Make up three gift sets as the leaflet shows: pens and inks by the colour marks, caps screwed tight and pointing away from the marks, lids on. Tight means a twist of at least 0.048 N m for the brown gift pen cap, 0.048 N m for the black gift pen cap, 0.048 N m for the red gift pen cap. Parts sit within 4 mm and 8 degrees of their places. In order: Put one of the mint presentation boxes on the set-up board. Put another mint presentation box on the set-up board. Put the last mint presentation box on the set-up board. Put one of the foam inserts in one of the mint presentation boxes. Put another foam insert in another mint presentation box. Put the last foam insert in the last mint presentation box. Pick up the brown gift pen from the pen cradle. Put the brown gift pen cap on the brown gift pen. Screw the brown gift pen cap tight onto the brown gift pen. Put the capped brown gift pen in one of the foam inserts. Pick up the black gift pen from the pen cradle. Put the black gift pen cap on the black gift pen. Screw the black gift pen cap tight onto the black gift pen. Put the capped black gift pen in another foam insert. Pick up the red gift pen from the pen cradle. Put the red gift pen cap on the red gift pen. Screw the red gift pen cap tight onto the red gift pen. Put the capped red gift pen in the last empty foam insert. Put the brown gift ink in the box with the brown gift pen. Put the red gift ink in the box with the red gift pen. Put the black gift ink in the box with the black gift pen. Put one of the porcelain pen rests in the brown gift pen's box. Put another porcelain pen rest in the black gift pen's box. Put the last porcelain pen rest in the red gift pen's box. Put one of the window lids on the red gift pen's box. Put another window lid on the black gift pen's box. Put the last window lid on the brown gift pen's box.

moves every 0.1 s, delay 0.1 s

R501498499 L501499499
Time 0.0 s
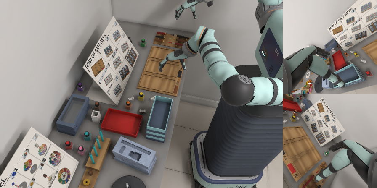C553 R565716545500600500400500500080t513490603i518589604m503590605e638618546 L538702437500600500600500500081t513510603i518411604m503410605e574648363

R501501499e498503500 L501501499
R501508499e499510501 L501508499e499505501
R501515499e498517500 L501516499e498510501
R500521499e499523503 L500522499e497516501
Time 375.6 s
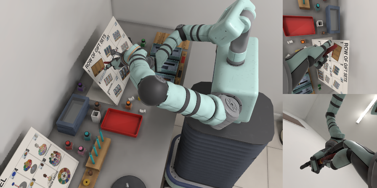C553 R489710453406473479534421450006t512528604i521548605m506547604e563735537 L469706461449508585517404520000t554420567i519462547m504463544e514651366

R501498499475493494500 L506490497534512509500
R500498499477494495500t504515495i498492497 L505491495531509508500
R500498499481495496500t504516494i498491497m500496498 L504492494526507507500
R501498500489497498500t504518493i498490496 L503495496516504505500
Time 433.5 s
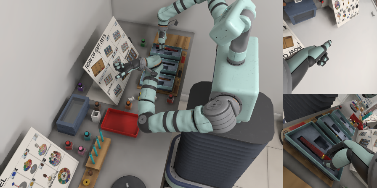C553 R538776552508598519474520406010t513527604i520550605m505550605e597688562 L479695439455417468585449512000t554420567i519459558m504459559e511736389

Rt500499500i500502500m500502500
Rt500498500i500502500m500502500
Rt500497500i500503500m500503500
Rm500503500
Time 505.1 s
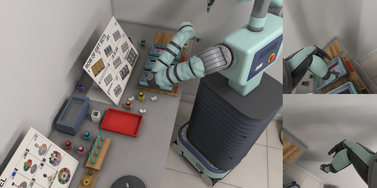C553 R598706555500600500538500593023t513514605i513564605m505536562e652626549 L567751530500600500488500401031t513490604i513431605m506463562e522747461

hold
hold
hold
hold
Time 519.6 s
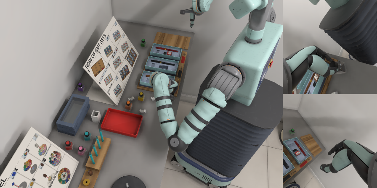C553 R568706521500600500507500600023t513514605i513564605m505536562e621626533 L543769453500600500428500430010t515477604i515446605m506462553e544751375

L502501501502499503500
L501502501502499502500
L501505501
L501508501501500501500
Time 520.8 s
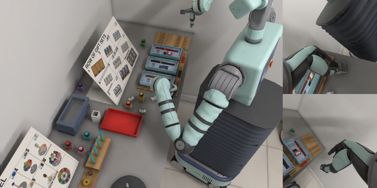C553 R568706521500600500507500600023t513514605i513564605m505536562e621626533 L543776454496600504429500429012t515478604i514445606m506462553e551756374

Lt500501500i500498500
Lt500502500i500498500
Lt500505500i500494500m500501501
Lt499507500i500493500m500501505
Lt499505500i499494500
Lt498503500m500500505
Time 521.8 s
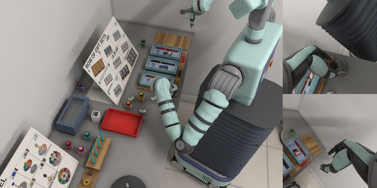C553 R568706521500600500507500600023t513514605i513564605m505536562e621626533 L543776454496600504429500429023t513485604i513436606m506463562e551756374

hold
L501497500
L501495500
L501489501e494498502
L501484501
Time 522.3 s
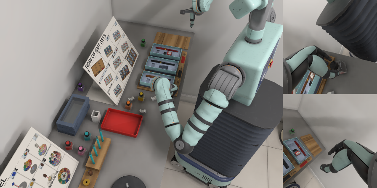C553 R568706521500600500507500600023t513514605i513564605m505536562e621626533 L543775454496600504429500429023t513485604i513436606m506463562e550755374

L501481500
L501480500
L501483500
L502488500
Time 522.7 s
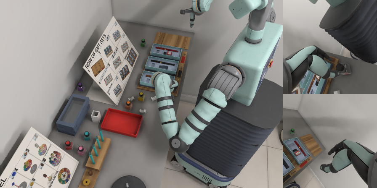C553 R568706521500600500507500600023t513514605i513564605m505536562e621626533 L543767454496600503429500429023t513485604i513436606m506463562e545751374

L502493501
hold
L501498500
hold
B500500501
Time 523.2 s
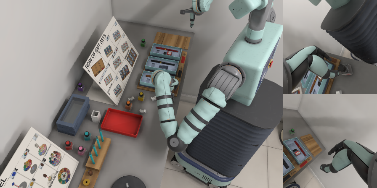C553 R568706521500600500507500600023t513514605i513564605m505536562e621626533 L543765454496600504429500429023t513485604i513436606m506463562e543749374

B496499510
B490497526
B484495542
B479493554
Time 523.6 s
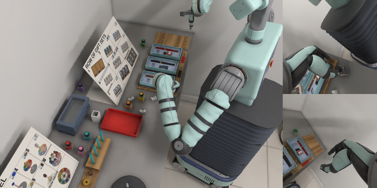C553 R567706516501600500500500600023t513514605i513564605m505536562e620626531 L547765446496600503435500424023t513485604i513436606m506463562e553749366

B476492561
B476492562
B479493557
B483494547
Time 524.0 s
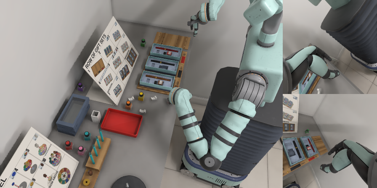C553 R569706500500600500482500598023t513514605i513564605m505536562e616626525 L561765428495600503450500414023t513485604i513436606m506463562e581749351

B488496531
B495499513
hold
hold
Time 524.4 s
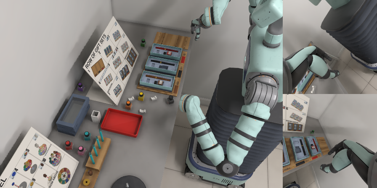C553 R569706495500600500476500597023t513514605i513564605m505536562e615626523 L566765424495600502455500411023t513485604i513436606m506463562e590749347

hold
hold
hold
hold
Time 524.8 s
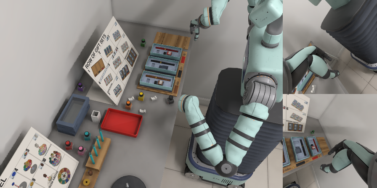C553 R568706495500600500476500597023t513514605i513564605m505536562e615626523 L565765424495600502454500411023t513485604i513436606m506463562e590749347

hold
hold
R500501499500497499500t500499500i500502500
R500504498501493498500t500497500i500503500
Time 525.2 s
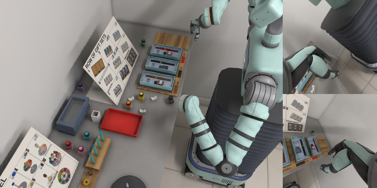C553 R568706495500600500475500597023t513514605i513564605m505536562e615626523 L565765424496600502454500411023t513485604i513436606m506463562e590749347

R499507496502488497500t500496500i500504500
R498511493502483496500t500497500i500502500
R497513491502480495500t500497500i500503500
R496514491502479495500
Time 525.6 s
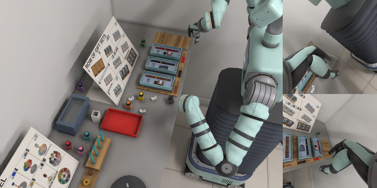C553 R567710493506600504456499590028t513511604i513567605m505536562e611628523 L565765424495600502454500411023t513485604i513436606m506463562e590749347

R496514491503479495500
R497514491504479495500
R497514490504479496500
R497514490504479496500e481517504
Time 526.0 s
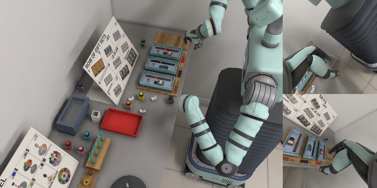C553 R565717489512599513429499571030t513510605i513569605m505536562e604633524 L565765424495600502454500411023t513485604i513436606m506463562e589749347

R497514490504479496500e481518504
R497515491505478497500
R497515491505478498500
R497514490505479498500
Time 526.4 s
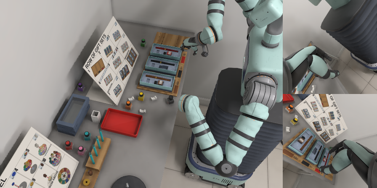C553 R563724484511596524410499543030t513510605i513569605m505536562e597640524 L565765424495600502454500411023t513485604i513436606m506463562e589749347

R497514490506479498500
R498514490506479499500
R498515490505479499500
R498515490505479500500
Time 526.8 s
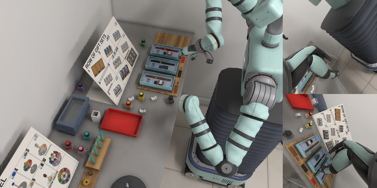C553 R560732479503593537400500508030t513510605i513569605m505536562e589649523 L565765424495600502454500411023t513485604i513436606m506463562e589749347

R498514491506478501500e486522503
R498514491506478501500
R498515491506479501500
R498515491506479502500
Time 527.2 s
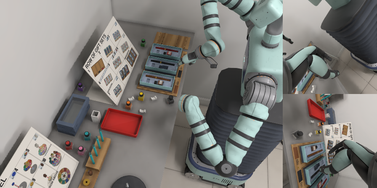C553 R558739475489589545403500475030t513510605i513569605m505536562e583658524 L565765424495600502454500411023t513485604i513436606m506463562e589749347

R499514491505479502500
R499514491505479503500
R498515491505478504500
R498515491505478504500
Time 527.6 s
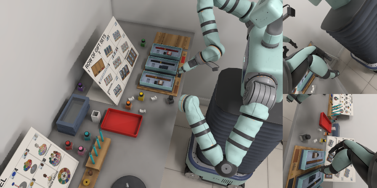C553 R557745471473585546414500449030t513510605i513569605m505536562e580664524 L565765424495600502454500411023t513485604i513436606m506463562e589749347

R499515492504479504500
R499515492504479504500
R498514492504479505500
R498514493503478505500
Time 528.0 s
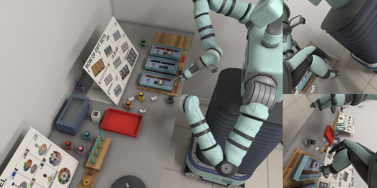C553 R555752467453579540435500424030t513510604i513569605m505536562e577673527 L565765424495600502454500411023t513485604i513436606m506463562e589749347

R498515493503478505500
R498515493502479506500e499512509
R498515493501479506500
R498515493502478506500
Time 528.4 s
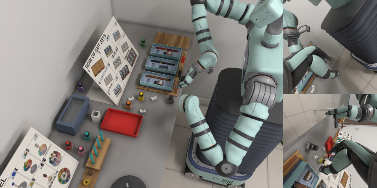C553 R552759462434572522467500405031t513510604i513569605m505536562e576682532 L565765424495600502454500411023t513485604i513436606m506463562e589749347

R498515493501478506500
R497515493500479506500e501513509
R496514494500479506500e501511508
R497514494499479506500e501512509
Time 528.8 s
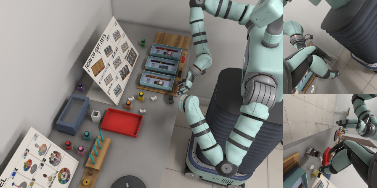C553 R551765458425566503495500400031t513510604i513569605m505536562e577686535 L565765424495600502454500411023t513485604i513436606m506463562e590749347

R497514494499479506500e502517510
R497512495499481506500e503518511
R498509496499486504500
R499506498499491502500
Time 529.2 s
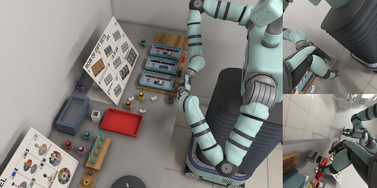C553 R549772455422559480525500403031t513510604i513569605m505536562e577692538 L565765424495600502454500411023t513485604i513436606m506463562e590749347

hold
R500499500
hold
hold
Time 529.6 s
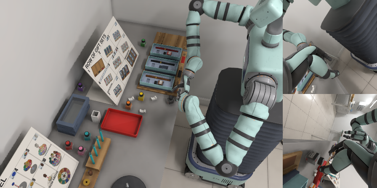C553 R548773454422558475530500405031t513510604i513569605m505536562e578696540 L565765424495600502454500411023t513485604i513436606m506463562e590749347

R500501502500499501500
R499505503
R498511503
R498515503
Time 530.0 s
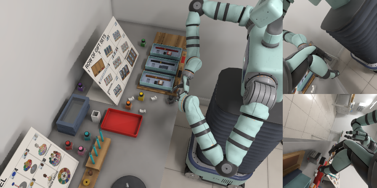C553 R548775455422557475531500405031t513510604i513569605m505536562e578697541 L565765424495600502454500411023t513485604i513436606m506463562e590749347

R499514502500499500500
R500512501
R501509500
R502504500
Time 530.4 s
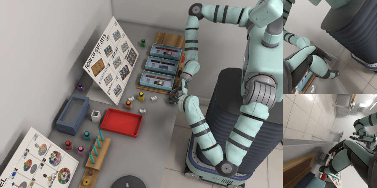C553 R547782455422557474532500405031t513510604i513569605m505536562e579705541 L565765424495600502454500411023t513485604i513436606m506463562e590749347

hold
R501499500
Rt500504500i500497500
Rt500509500i500492500
Rt500513500i500488500
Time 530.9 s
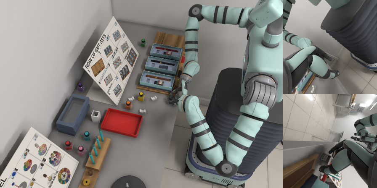C553 R547783455422557474532500405028t513511605i513568605m505536562e579706541 L565765424495600502454500411023t513485604i513436606m506463562e590749347

Rt500511500i500488500
Rt500511500i500488500
Rt500503499i500496499
Rt501511497i502489497m500500498
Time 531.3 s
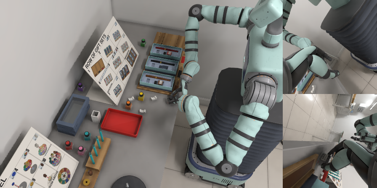C553 R547783455422557474532500405017t513519605i512560606m505536562e579706541 L565765424495600502454500411023t513485604i513436606m506463562e590749347

Rt502518494i503481494m500500497
Rt502520494i503481494
Rt502522493i503478493m500500497
Rm500500497
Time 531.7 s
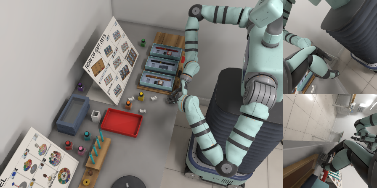C553 R547783455422557474532500405015t513520604i513559606m505537559e579706541 L565765424495600502454500411023t513485604i513436606m506463562e590749347

hold
Rm500500497
R501498501
R501495501
R502492501m500500498
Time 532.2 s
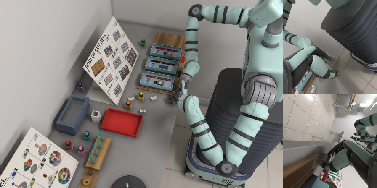C553 R547782455422557474532500405015t513520604i513559606m505537556e579706541 L565765424495600502454500411023t513485604i513436606m506463562e590749347

R502486501500501500500e498487499
R501481503500502499500e498479499
R500477508501503494500t502521494m500501499
R498474513503504490500
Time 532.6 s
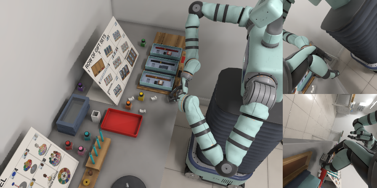C553 R547776456423559476530500405015t513520604i514559606m505537554e579696542 L565765424495600502454500411023t513485604i513436606m506463562e590749347

R497475518504506485500
R496477523505507482500
R496480525505507480500
R495482525504508479500
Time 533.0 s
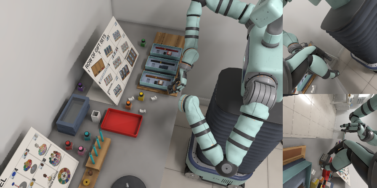C553 R546768464435574485522500402016t513520604i514559606m505538553e580682543 L565765424496600502454500411023t513485604i513436606m506463562e590749347

R494484526504508479500
R495486526503508479500
R495488526502508479500
R494490527502507479500
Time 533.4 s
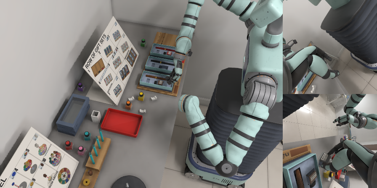C553 R544761476464593496509499400016t513520604i514559606m505538553e585668544 L565765424495600502454500411023t513485604i513436606m506463562e590749347

R493492527502507479500
R493493527501508479500
R493495527500508479500
R493497527499508479500
